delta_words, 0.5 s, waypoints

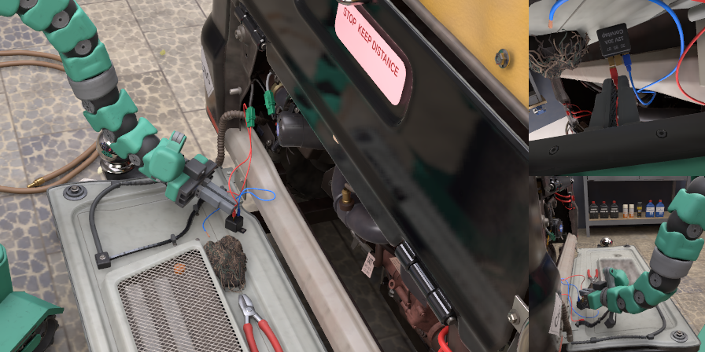R 2 1168 1325, 84 24 -49, 50 -1 86, 5. Camera 1242, 4 63 77, 100 -6 0

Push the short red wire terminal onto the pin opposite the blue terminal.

R down 3 away 1 close 5
